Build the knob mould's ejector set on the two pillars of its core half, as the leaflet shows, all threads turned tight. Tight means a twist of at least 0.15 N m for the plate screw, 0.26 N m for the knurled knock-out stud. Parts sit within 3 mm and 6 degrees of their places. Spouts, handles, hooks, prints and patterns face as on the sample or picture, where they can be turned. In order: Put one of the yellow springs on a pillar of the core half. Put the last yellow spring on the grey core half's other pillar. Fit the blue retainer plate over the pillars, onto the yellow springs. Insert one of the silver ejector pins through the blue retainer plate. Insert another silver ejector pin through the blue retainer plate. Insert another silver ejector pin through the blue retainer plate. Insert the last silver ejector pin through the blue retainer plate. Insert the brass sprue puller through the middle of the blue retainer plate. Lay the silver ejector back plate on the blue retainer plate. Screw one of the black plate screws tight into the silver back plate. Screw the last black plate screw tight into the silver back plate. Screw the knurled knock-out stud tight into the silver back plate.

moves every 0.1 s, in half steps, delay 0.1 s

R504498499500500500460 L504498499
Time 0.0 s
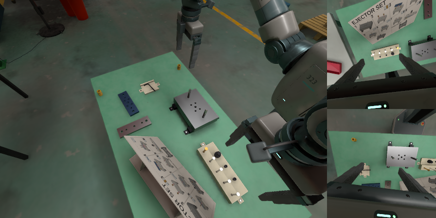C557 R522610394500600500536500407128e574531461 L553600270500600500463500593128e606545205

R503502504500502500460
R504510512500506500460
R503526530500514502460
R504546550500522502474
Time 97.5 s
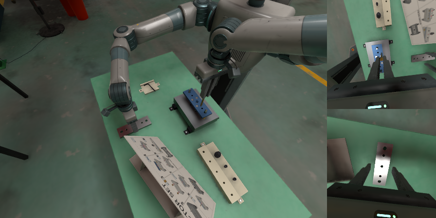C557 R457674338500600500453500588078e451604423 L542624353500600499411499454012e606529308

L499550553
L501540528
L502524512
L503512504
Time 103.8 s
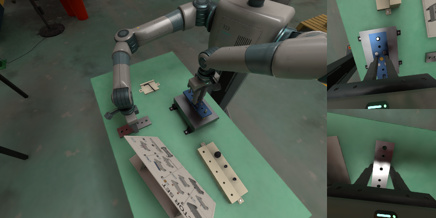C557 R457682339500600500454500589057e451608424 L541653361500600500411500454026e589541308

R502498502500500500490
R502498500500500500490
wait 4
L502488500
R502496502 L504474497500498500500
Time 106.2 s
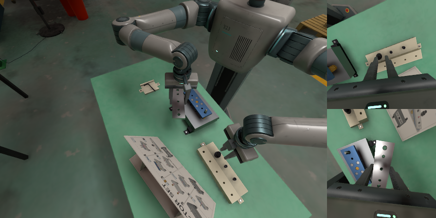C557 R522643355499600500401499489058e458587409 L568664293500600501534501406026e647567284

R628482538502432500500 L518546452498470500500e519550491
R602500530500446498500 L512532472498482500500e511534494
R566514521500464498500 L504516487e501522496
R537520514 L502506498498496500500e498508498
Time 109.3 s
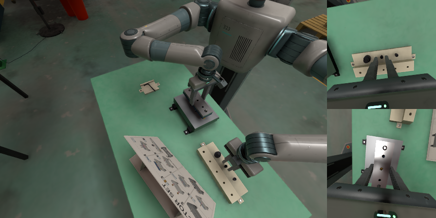C557 R541653361500600500411500454058e466594398 L570671286500600500547500412026e650574283

hold
R500500502500500500514
hold
hold
hold
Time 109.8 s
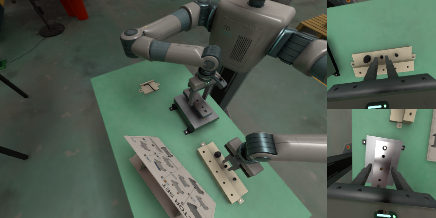C557 R541653361500600500411500454072e466594398 L570671286500600500547500412026e650574283

hold
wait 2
L500508502
L500520502
L500528502
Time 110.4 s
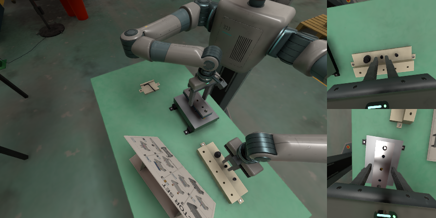C557 R541653361500600500411500454072e466594398 L570672286500600500547500412026e650574283

L500526502
L501518504
hold
hold
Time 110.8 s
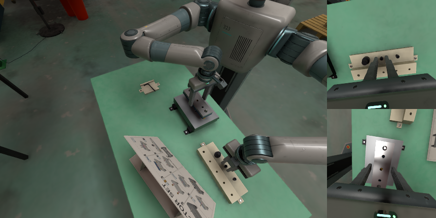C557 R541653361500600500411500454072e466594398 L570676286500600500547500412026e649576282

L500498502500500500474
hold
hold
hold
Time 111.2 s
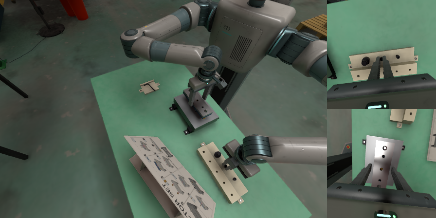C557 R541653361500600500411500454072e466594398 L570676286500600500547500412010e649576282

L499498504
hold
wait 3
R501486504 L500498502
R496470503 L500496502498500500500
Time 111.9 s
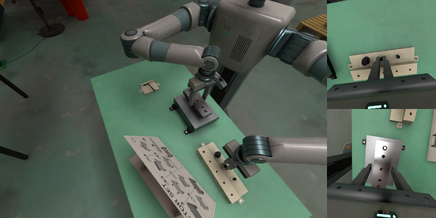C557 R541653361500600500411500454072e466594398 L570676286500600500547500412010e649576282

R477450496 L500484502
R453438487 L500466502
R417446477 L499434506
R387464468 L494406515
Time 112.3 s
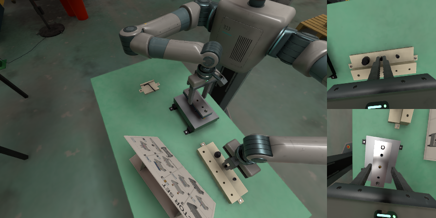C557 R537646360500600500411500454072e463589402 L570674286500600500547500412010e650575283

R366480463 L482396548500496498500e489446510
R357488459 L469402580500494498500e465440510
R355490459 L458414610502492498500e443436511
R353492457 L452424626502492498500
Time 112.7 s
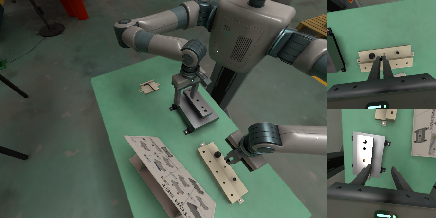C557 R518642354501600501411501454072e456589412 L567659293500600499548499412010e647566284

R355492457498500502500 L449430632502492500500
R355492457 L449432634500492500500
R357492459 L449434634500490500500
R364492460 L449434634502490500500e404436530
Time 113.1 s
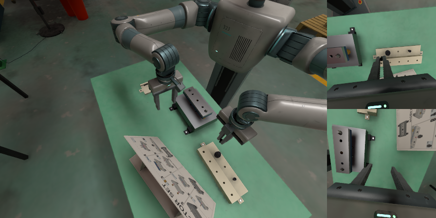C557 R495641346501600501411501454072e452589419 L559648313500600499552499415010e634556287

R379492465 L450440636502490500500e397436537
R398492470 L448446638502490500500e392436544
R425494478 L447458643502490500500e385444550
R449496486 L445468645502490500500
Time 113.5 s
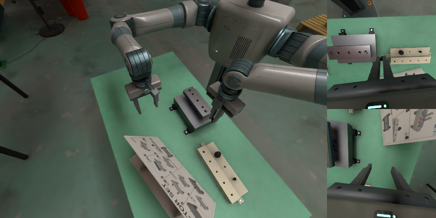C557 R476640341501600501411501454072e451588421 L551639334500600499557499418010e618546294

R472498492 L445482645500490500500
L445490645500490502500
L450498638500490502500
L454506625502492502500
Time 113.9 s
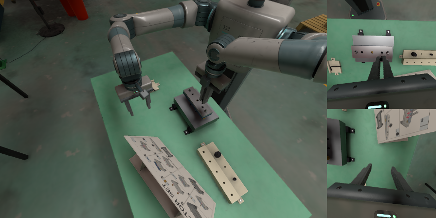C557 R471640339500600500411500454072e452588421 L542636356501600499561499421010e598539304

L465524595e410496554
L476540565502496500500e429510536
L489544534
L497538517
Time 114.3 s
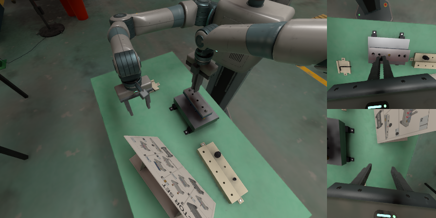C557 R471640339500600500411500454072e452588421 L536640371501600499564499423010e585539312

L501524506
hold
hold
hold
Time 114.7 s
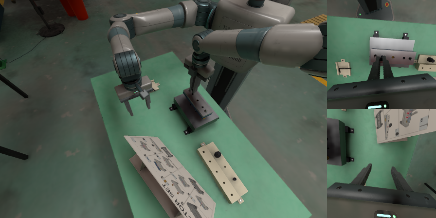C557 R471640339500600500411500454072e451588421 L535644372501600500564499423010e583540312

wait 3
R504496497 L506500497
R506496497
hold
hold
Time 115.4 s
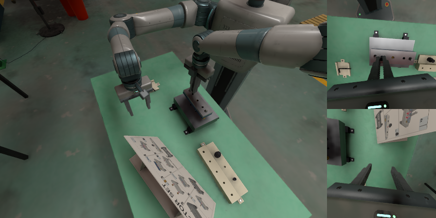C557 R471640339500600500411500454072e452588420 L536644371501600500564499423010e583540312

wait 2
L502500502
L502504500
L502508500500500502500
L502512500
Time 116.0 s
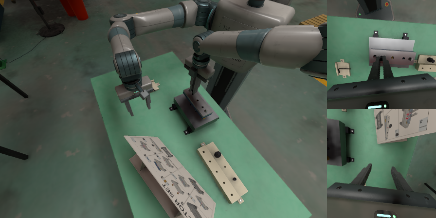C557 R471640339500600500411500454072e452588420 L536645371501600500564499423010e583541312

L502514502
L502514502
L502514502
L502512502
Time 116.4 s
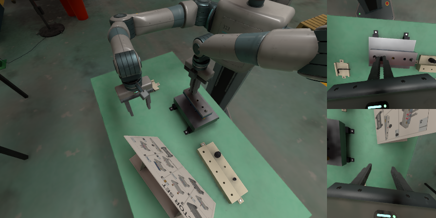C557 R471640339500600500411500454072e452588420 L536647371500600500564500423010e582542312

L502512500
hold
L502498502
hold
